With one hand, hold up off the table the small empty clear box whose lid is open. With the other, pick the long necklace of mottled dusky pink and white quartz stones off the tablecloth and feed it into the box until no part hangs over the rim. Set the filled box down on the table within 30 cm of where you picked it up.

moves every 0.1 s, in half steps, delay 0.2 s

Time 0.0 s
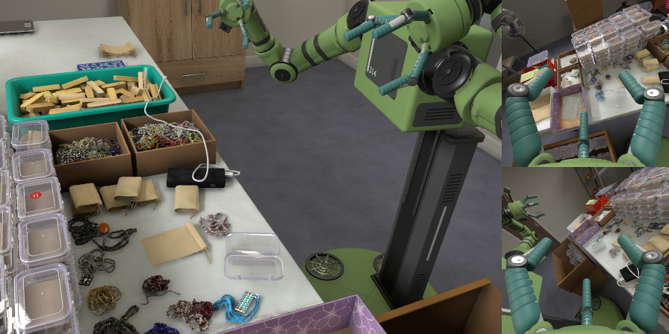C532 R491580531499513401400504501102e531629601 L541554412414541470462487591102e619581390

hold
R494504488502500497500 L496508499506500499500
R484510470507502490493 L486518500514498497496
R470522441514504483500 L472538498526496494500
R458532413521504473495 L458558498538492490495
R457542393526506469500 L449574496547490488500
R467550382527508468495 L445584499551488486500
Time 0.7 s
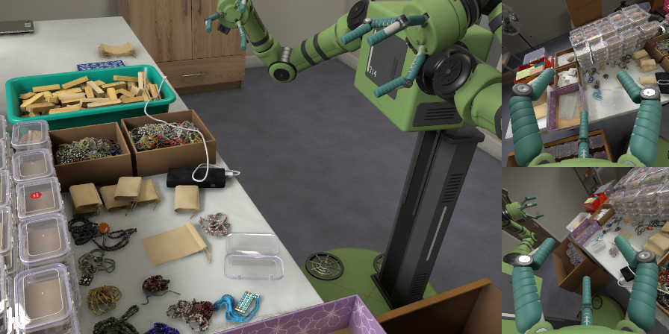C532 R488583524500519402401511503091e528626599 L538558412415546473460478589095e619582390

R483560379527510468500e463484438 L444590500551486486500
R498566380527512468495e470494434 L447592503549486485496
R511570381527514468500 L451596505546484486500
R520574383527514468496 L453598509543484486500
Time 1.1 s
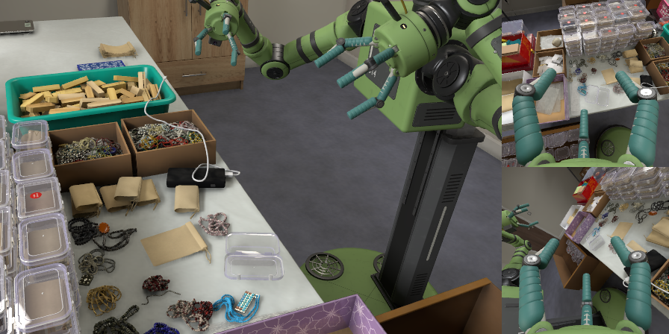C532 R483590507500532405404526508083e521623590 L530570412420557481452460578093e618582390

R528580386526516469500 L458600512540484484500
R532584391526516469495 L464600517537484484496
R532588393526518469500 L471602521537484484500
R530588397528518470496 L476602525536484483500
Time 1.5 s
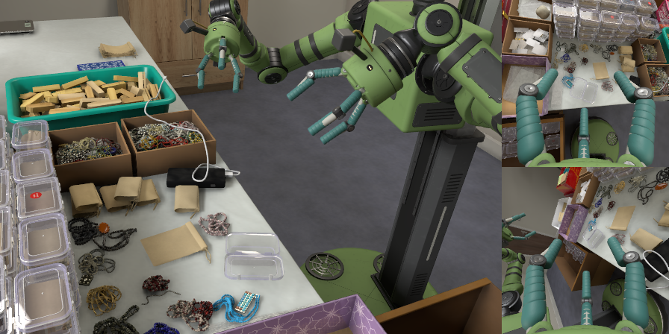C532 R487604486500547412412542522072e518623579 L522588414428569490441446560087e618580390

R525590396526518472500 L481604528536484483500
R520592397526520472496e505506409 L484604530534484482495
R514594398525520474500 L486604534534482482500
R508594396527520475496 L486602531532482481500
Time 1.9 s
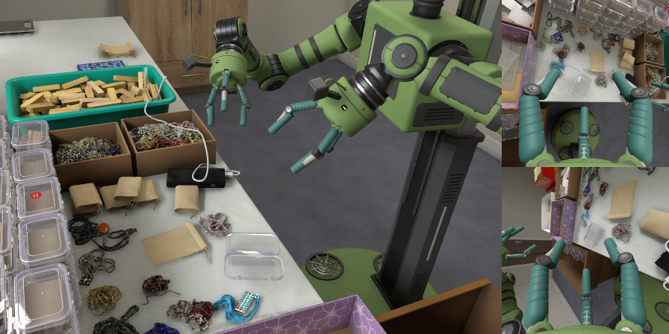C532 R491617472501558419421550535066e518624567 L519602417434575497432442545085e619572391

R505596397526520477500 L482598526532482481500
R503596397525522478497 L480592522530482482500
R501594403524522480500 L479576517526484484500
R500588412521520483500 L483558515518488488497
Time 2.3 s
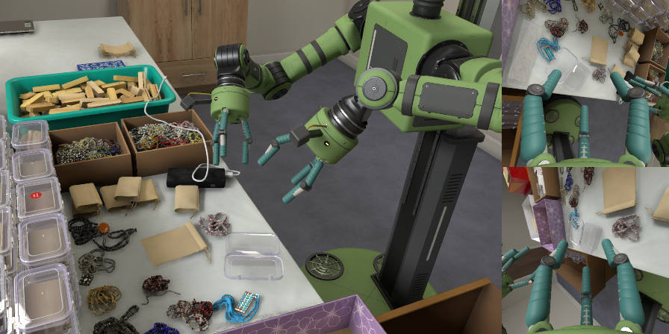C532 R492634453502570429435555553057e520623551 L516620422443582505421444525082e612561392

R501574428517518485500 L489536509513492492500
R501556445514514490500
R502536465509510494500
R501518481505504496497
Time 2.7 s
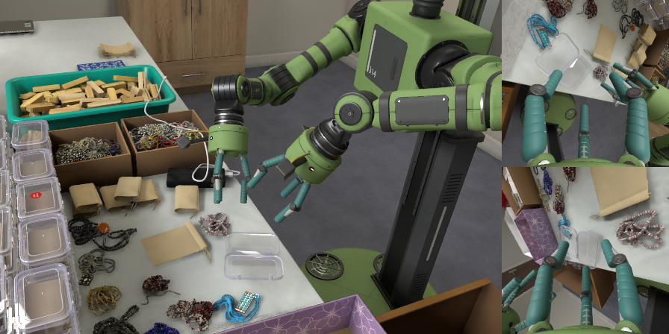C532 R492646442502577436445554564057e523619537 L514628424448585509417447516079e605558393

R500506493501502498500 L499500502
hold
hold
hold
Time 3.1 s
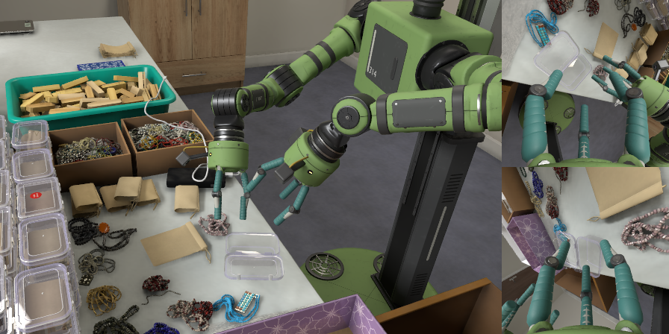C532 R493649438502579439448553567054e524618534 L514628424448585510416447515079e605558393

hold
hold
R498514492500500500496 L507500497499502504500
R500528483500500500489 L513502495502504508500
R502542472 L521504490503504514500
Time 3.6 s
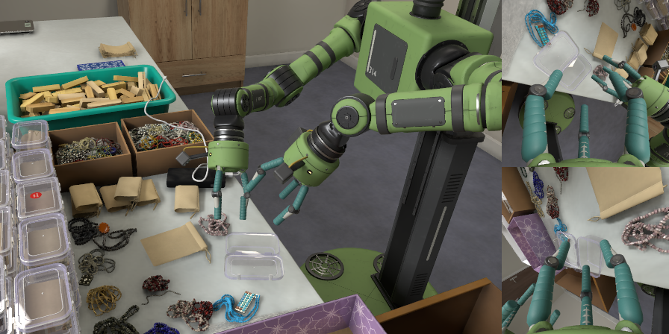C532 R492650438502579438448553567051e524618534 L514628424447584510417447515079e605558393

R503546468500502500500 L525508488503504517500e575622479
R502546470 L526508491505506518497
R500540471 L522506496505508518500
R499536473 L522508496503508517500e551748535
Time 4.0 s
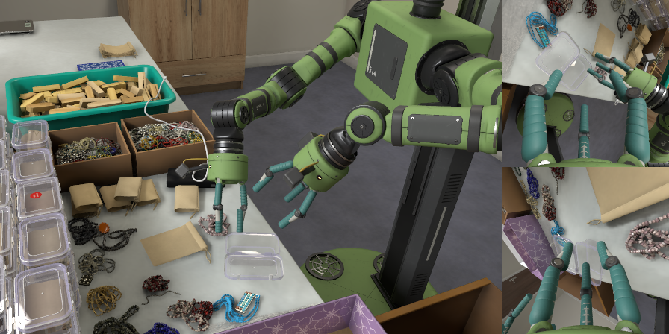C532 R493656433501579438449553567043e526617529 L517629422441580512422440516079e615575390

R499528477 L522508493503506514500e535698548
R500522483 L520508492502502511500e527636545
R500514490 L515504493
R499508494 L509504497499500504500
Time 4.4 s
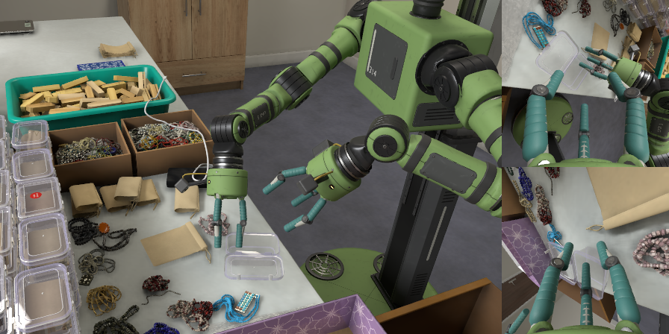C532 R493661430501579438449553567043e529615524 L520630421435574516428433518076e622609396

hold
L500502500
hold
R500500500500500500460
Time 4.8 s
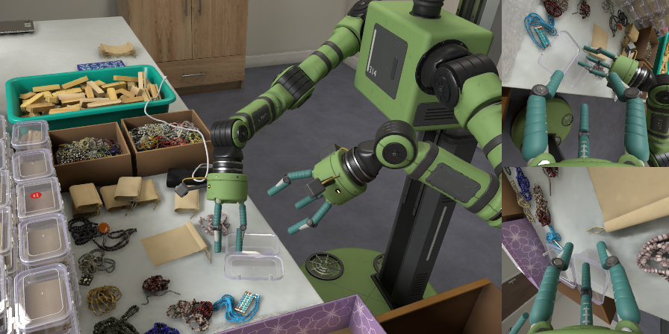C532 R493662429501579438449553567043e529614523 L522631421433573516429432518076e624612398

R500500500500500500460
R500500500500500500463
hold
hold
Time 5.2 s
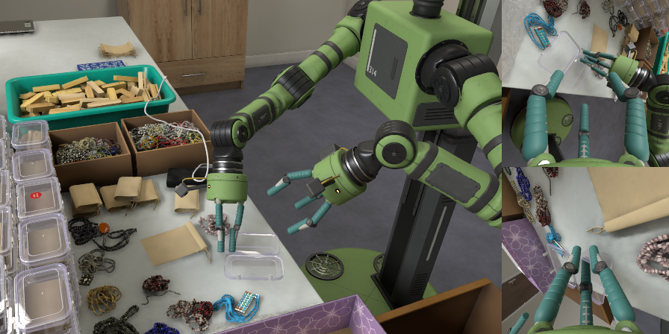C532 R493662429501579438449553567007e529614523 L521631421433573516429432518076e624612398

hold
R500484500
R499468502500502500500 L499500502
R494446508500506500500 L493504507499500497500
R488438518500512500500 L486510517499500494500
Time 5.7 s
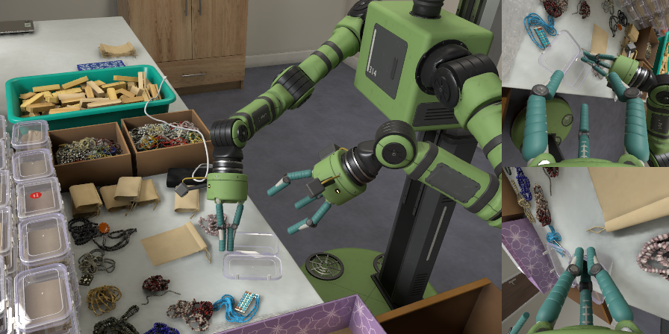C532 R493660429501579438449553567007e529614524 L521631421434573516429432518076e624612398

R474444538500520500500 L472518530498498492500
R459460559500526500500 L464524538498498489500
R448478579500530500500 L461530543497496486500
R440488587500532500500 L457532545497496486500
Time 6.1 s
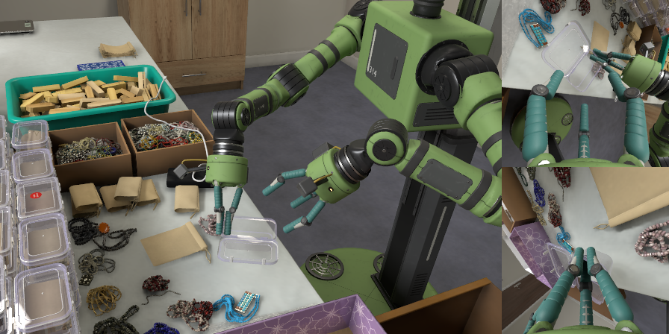C532 R488651435494579439457553573007e525615530 L517633426437576515426435518076e619607394

R437494592500532500500 L456532550497496486500
R435494594500534500500 L455532551497498486500
R435494594500534500500 L455530551496498488500
R437494595500534500500 L455530551496498488500
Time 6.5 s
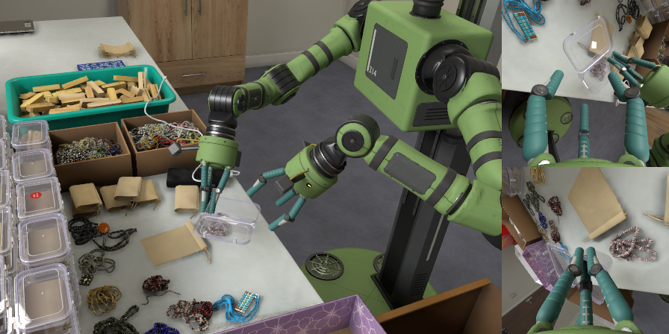C532 R480650448484579440469553579007e521620542 L511638432442581513421441517076e604614396

R436494597500532500500 L456530550496498488500
R434494596500532500500 L456530550497498486500
R434494596500534500500 L456530550497498486500
R435496594501534498500 L456530550497496486500
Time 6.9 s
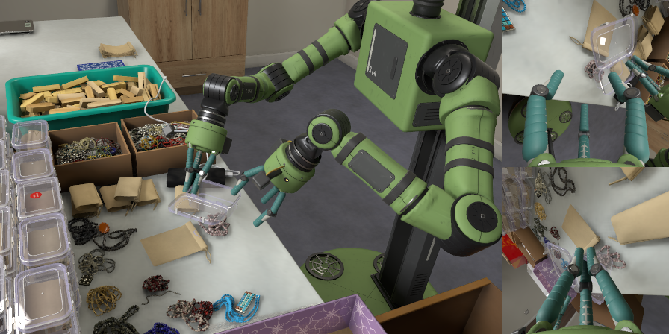C532 R469649463473579444484553583007e519623553 L504643440448585511417447518076e590621402

R437494592500534500500 L460528548496496488500
R440494587500532500500 L463526543498496489500
R453494572500528500500 L472520534498498492500
R464496556500522500500 L479516524499498494500
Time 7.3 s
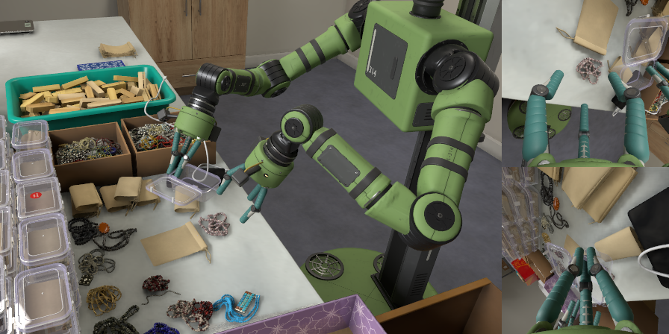C532 R458648479463579451501554584007e518623561 L497648448455589509413454517076e578625409

R480498532500514500500
L494504505
hold
hold
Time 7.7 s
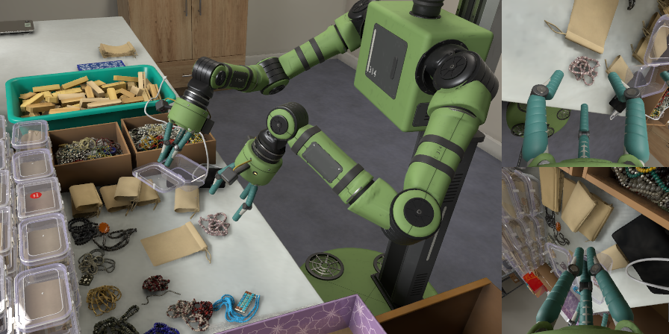C532 R455647485459579454508554584007e518623565 L495650451457590508412456516076e574626412

hold
L489514505500500500504
L479528510501500498513
L465546515
L461556517
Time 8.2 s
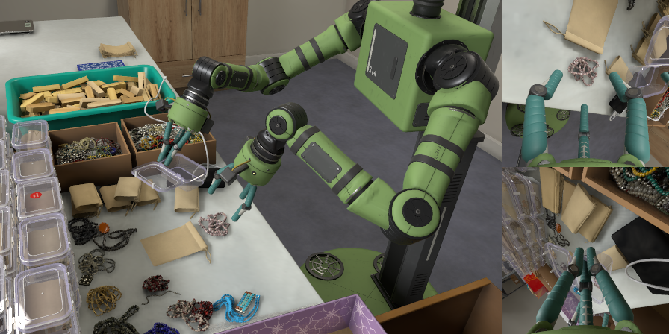C532 R455647485459579454508553584007e518623565 L493652452457590508412456516089e573627413

L467558513
L479556510
L489544505
L496534502
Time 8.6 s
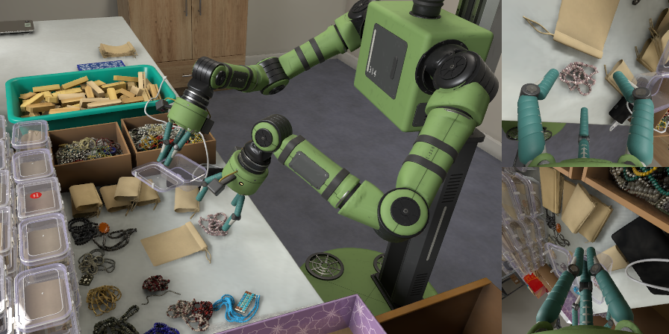C532 R455647485459579454508553584007e518623565 L488661454457590508411457516089e571629417

L500520500
L500512500500500500462
L500506500
L500504500500500500460
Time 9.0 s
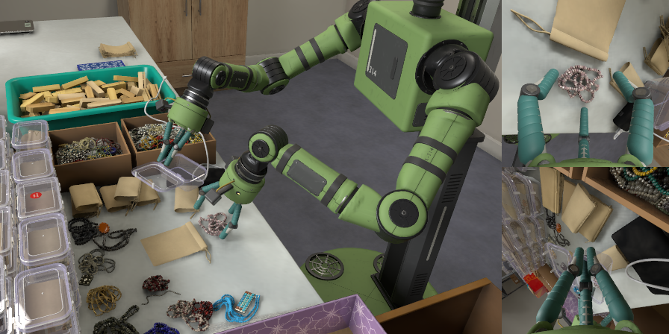C532 R455647485459579454508553584007e518623565 L487664454457590508411456516087e572631418

L500504500500500500460
L500506500500500500460
L498506499500500500467
L500504500
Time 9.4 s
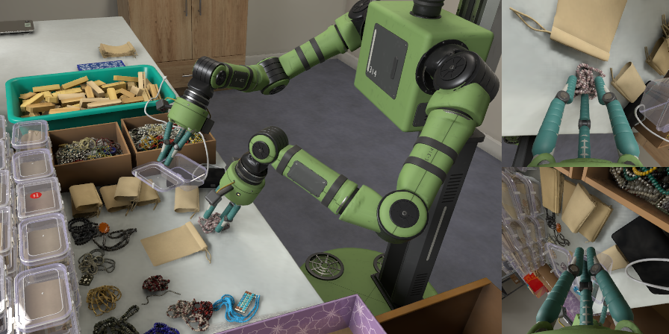C532 R455647485459579454508553584007e518623565 L487665454457590508411456516012e572631418

hold
hold
L500490500
L500472500
L503446502
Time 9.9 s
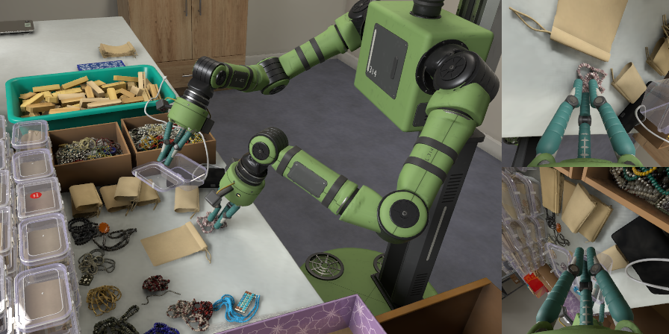C532 R455647485459579454508553584007e518623565 L487665454457590508411456516012e572631418

L505422506499500502500
L515404513
L520394516499500504500
L525390520
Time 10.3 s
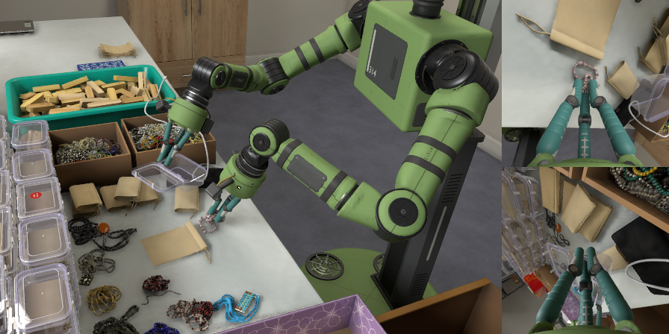C532 R455647485459579454508553584007e518624565 L488657454457590508412456516012e570628417

L525390520501502506500e471462490
L522388520e466446482
L519388518501502506500e466426472
L515388513e467410467
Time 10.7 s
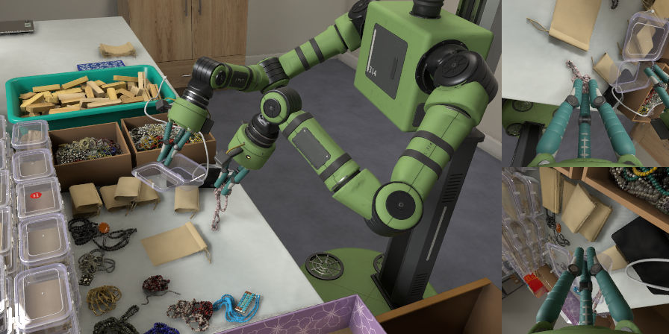C532 R455647485459579454508553584007e518624565 L492640458455589508413454516012e565622416

L512388511502500504500e469400467
L507388505e475398469
L502390504502500504500e479396474
L502400501e485402480
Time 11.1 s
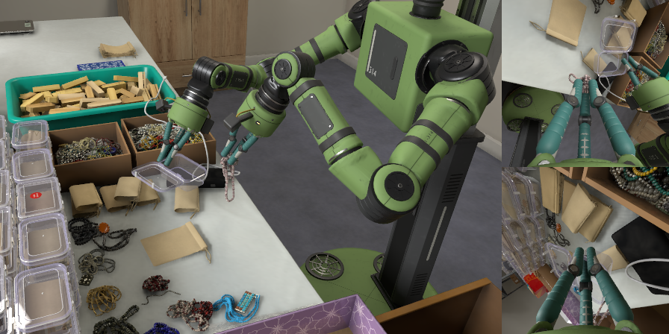C532 R455647485459579454508553584007e518624565 L494622460452587509414452516012e560608411

Re503504495 L500414500e489414485
L500434500e491436492
L500454500e497452493
L500474500
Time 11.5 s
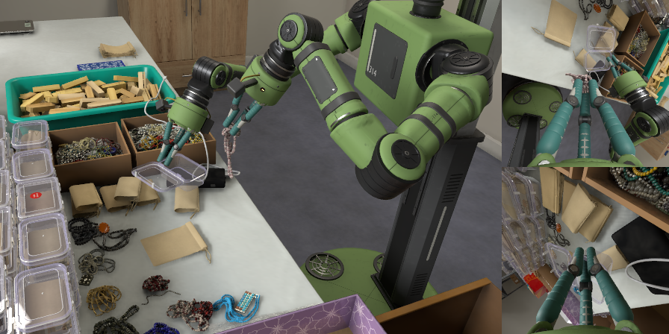C532 R455647485459579454508553584007e518624565 L494605460451587509415450516012e558593408

hold
hold
hold
hold
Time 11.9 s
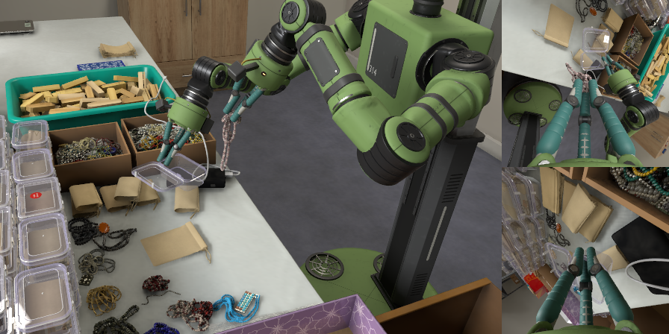C532 R455647485459579454508553584007e518624564 L494601460451587509415450516012e558590407

hold
hold
hold
hold
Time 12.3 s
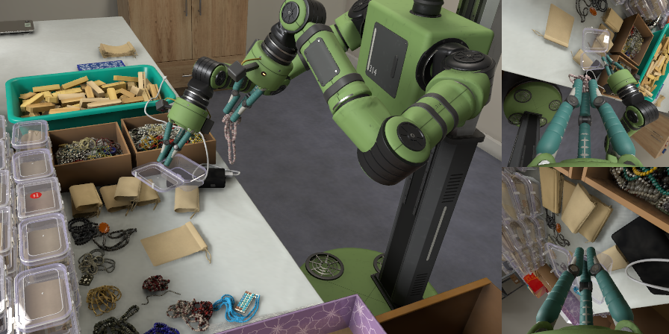C532 R455647485459579454508553584007e518624564 L494601460451587509415450516012e558590407

hold
hold
hold
hold
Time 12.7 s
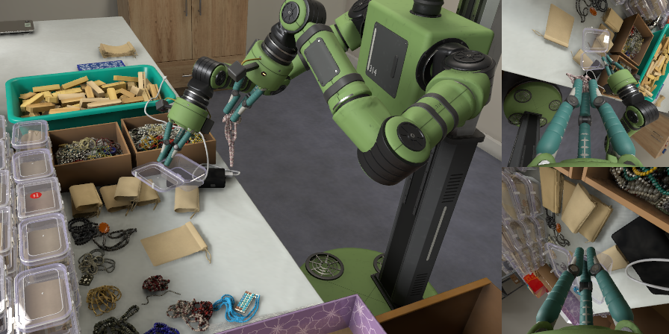C532 R455647485459579454508553584007e518624564 L494602460451587509415450516012e558590407

hold
hold
hold
hold
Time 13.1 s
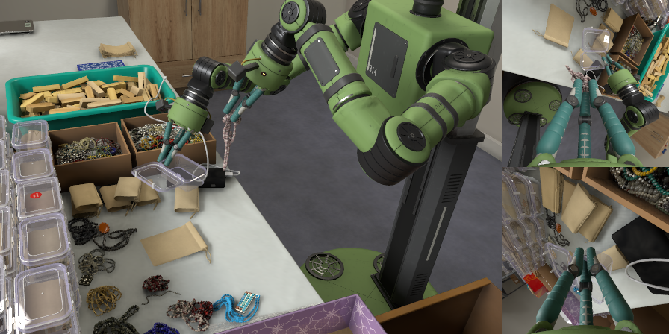C532 R455647485459579454508553584007e518624564 L494602460451587509415450516012e558590407

hold
hold
hold
hold
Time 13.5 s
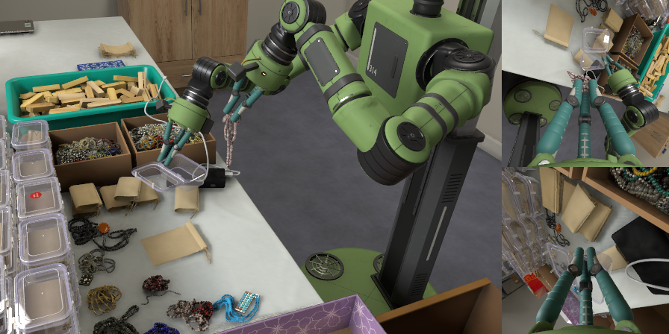C532 R455647485459579454508553584007e518624564 L494602460451587509415450516012e558590407

hold
hold
hold
hold
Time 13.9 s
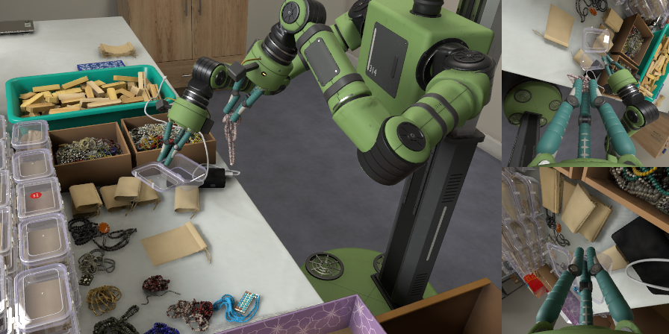C532 R455647485459579454508553584007e518624564 L494602460451587509415450516012e558590407

hold
hold
hold
hold
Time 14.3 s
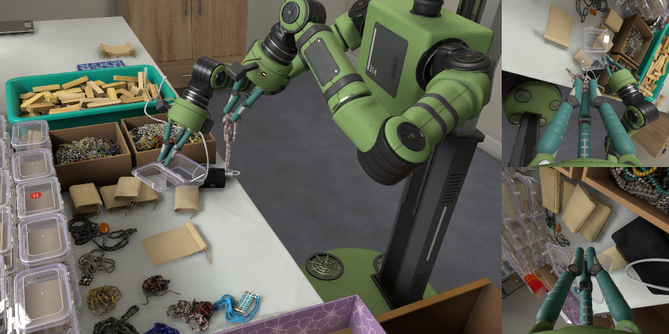C532 R455647485459579454508553584007e518624564 L494602460451587509415450516012e558590407

hold
hold
hold
hold
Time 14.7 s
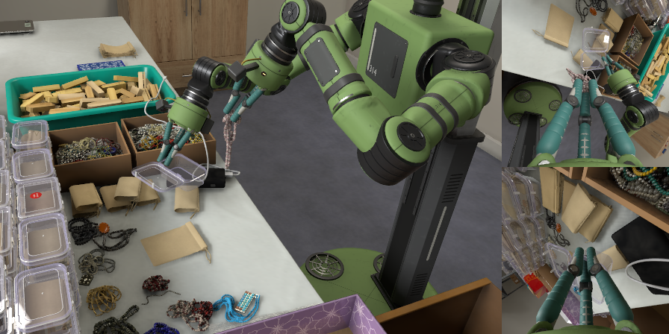C532 R455647485459579454508553584007e518624564 L494602460451587509415450516012e558590407

hold
hold
hold
hold
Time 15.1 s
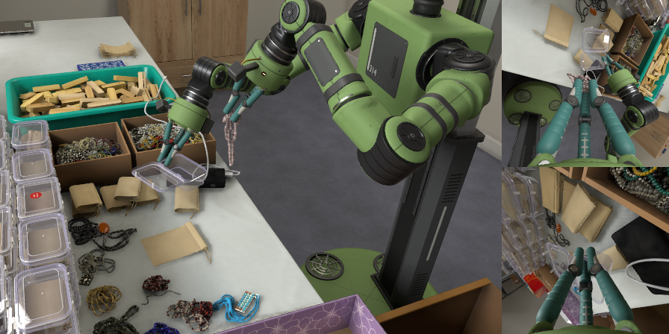C532 R455647485459579454508553584007e518624564 L494602460451587509415450516012e558590407

hold
hold
hold
hold
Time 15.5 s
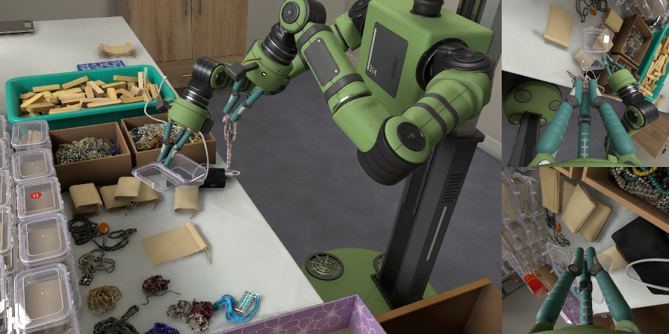C532 R455647485459579454508553584007e518624564 L494602460451587509415450516012e558590407

hold
hold
hold
hold
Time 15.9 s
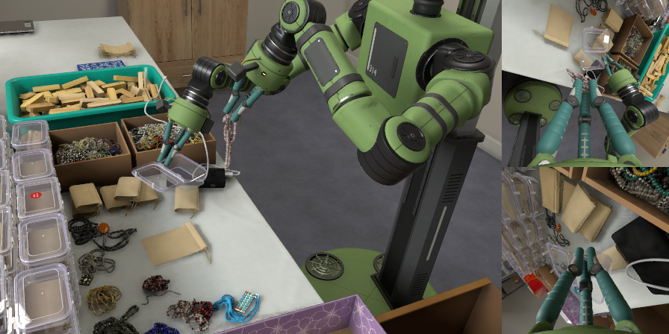C532 R455647485459579454508553584007e518624564 L494602460451587509415450516012e558590407

hold
hold
hold
hold
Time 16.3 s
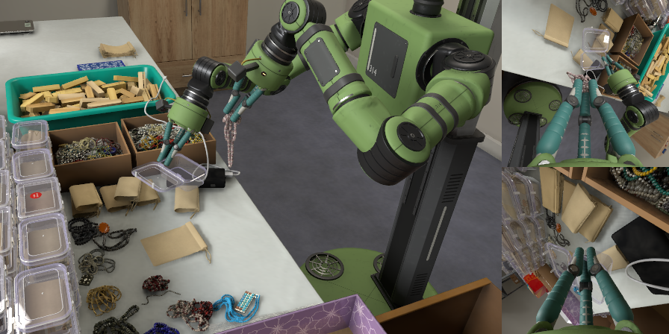C532 R455647485459579454508553584007e518624564 L494602460451587509415450516012e558590407

hold
hold
hold
hold
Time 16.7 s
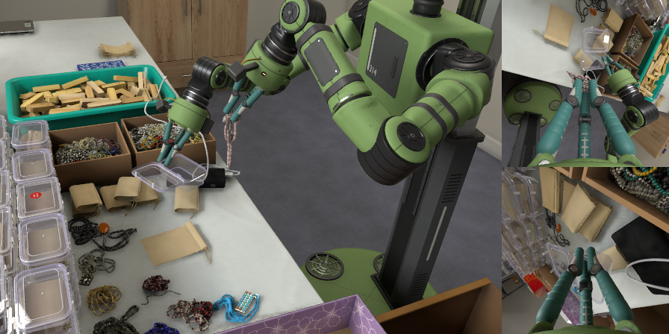C532 R455647485459579454508553584007e518624564 L494602460451587509415450516012e558590407

hold
hold
hold
hold
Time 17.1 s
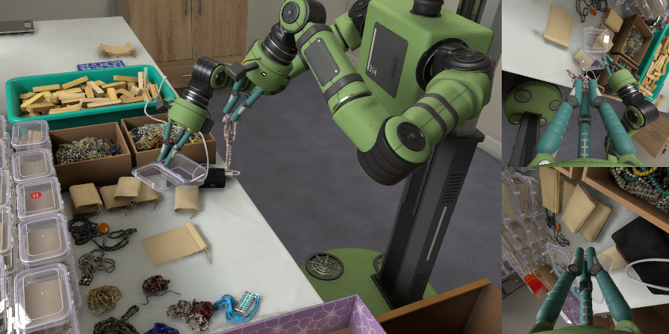C532 R455647485459579454508553584007e518624564 L494602460451587509415450516012e558590407

hold
hold
R514502490
R531502483
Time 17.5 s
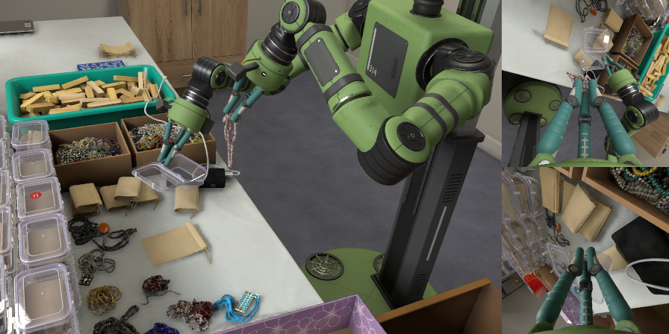C532 R455647485459579454508553584007e518624564 L494602460451587509415450516012e558590407

R555506470
R570506461
R579508455
R583506453 L500502500
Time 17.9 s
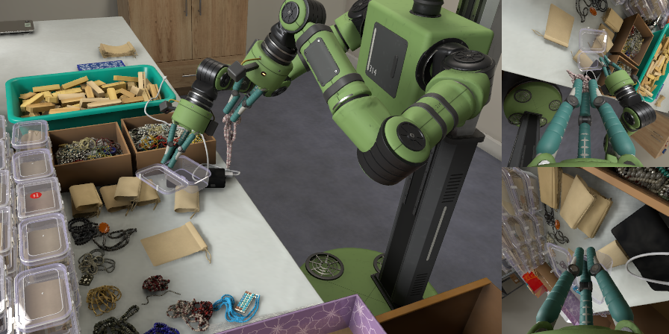C532 R461648481459579454508553584007e520626564 L494602460451587509415450516012e558590407

R582508455 L500512500
R578506457 L500526500
R564506464 L500548500
R548504472e503508485 L500566500
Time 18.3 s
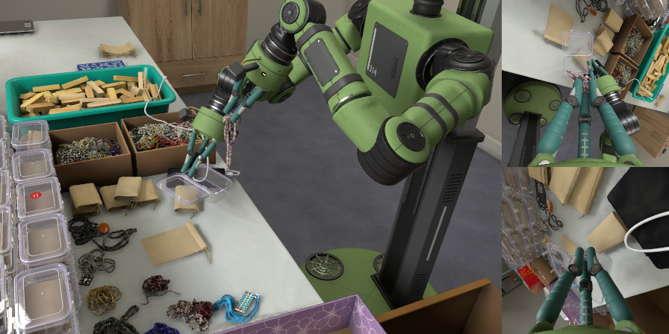C532 R474649474458579454508553584007e523630560 L494603460451587509415450516012e558590407

R527502485e497502493 L500578500
R513502492e494500498 L500582500
R504500498 L500582500
L500582500
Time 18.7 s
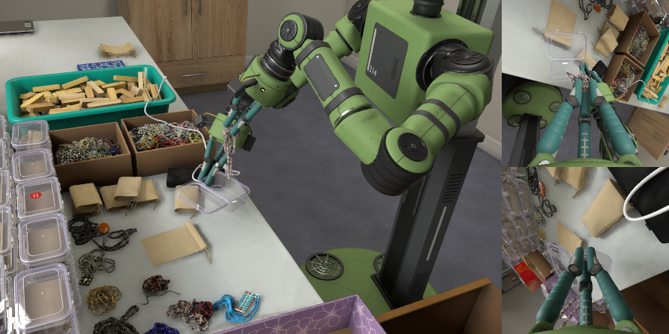C532 R480649471458579454508553584007e524631558 L494613460451587509415450516012e561597406

L500582500
L500582500
L500580500e523530494
L502578501
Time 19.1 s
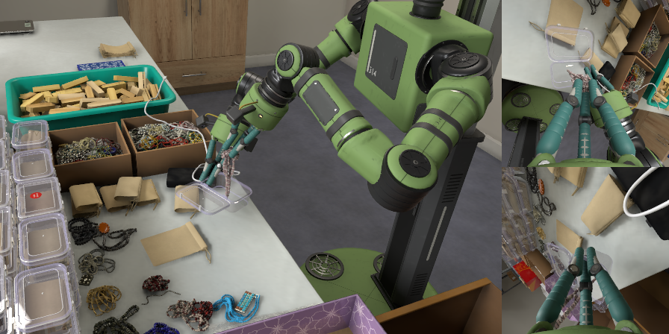C532 R481649470459579454508553584007e524631558 L494627460451587509415450516012e565603405

L500572500
L500564500
L500556500
L500550500
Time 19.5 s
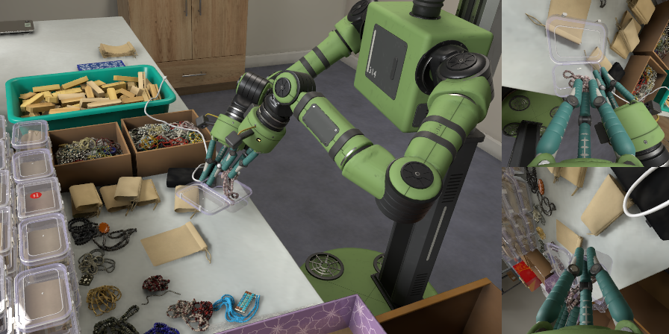C532 R481650470459579454508553584007e524631558 L494638460451587509415450516012e568608405

L500540500
L500530500
hold
hold
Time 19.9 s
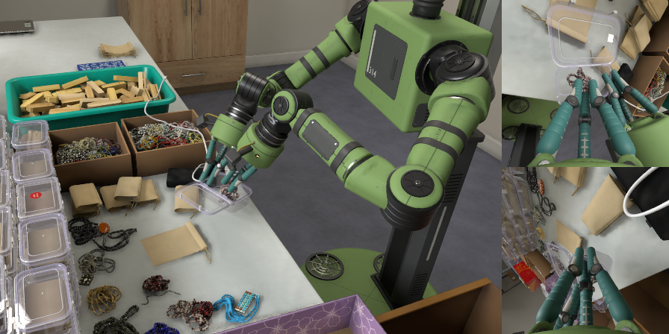C532 R481650470459579454508553584007e524631558 L494646460451587509415450516012e570611405

hold
hold
hold
L500500500500500500513
hold
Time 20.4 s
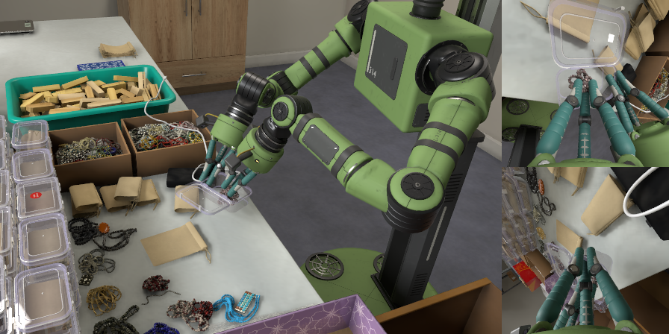C532 R481650470459579454508553584007e524631558 L494647460451587509415450516012e570611405

hold
hold
L502498501
L502484501
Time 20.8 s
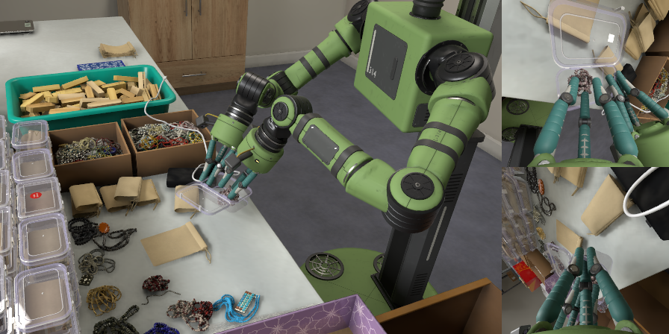C532 R481650470459579454508553584007e524631558 L494647460451587509415450516025e570611405

L503466499
L502446497
R501500498 L507432493500500500520
R503508495 L520422482
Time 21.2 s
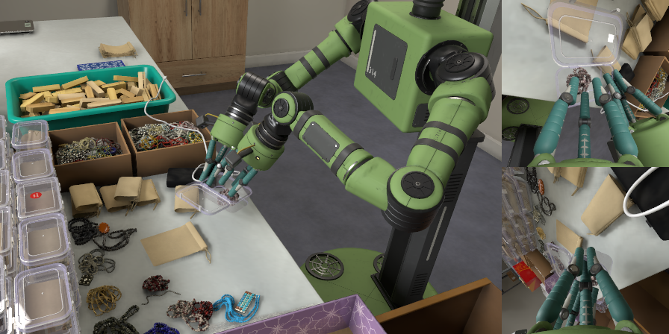C532 R481650470459579454508553584007e524631558 L495643460451587509415450516025e569610405

R510516490 L536418469500500500537
R516530484 L549422456
R522538479e509508494 L552428453500500500510
R522542479e508506496 L546444459
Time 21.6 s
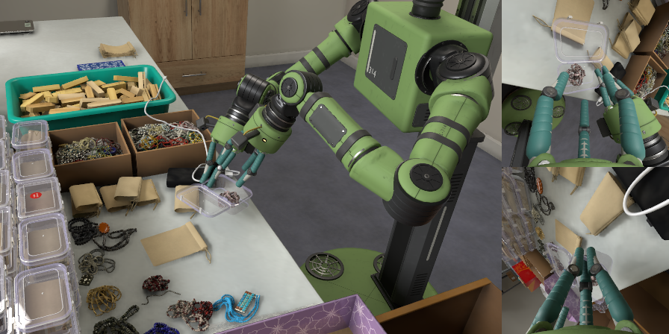C532 R482652469459579454508553584007e525632558 L499631456451587509415450516062e571604401

R519544479e501500498 L533458469
R512540486e498498503 L520476482
R507534493e497496505
R504526498e498498506 L502496497
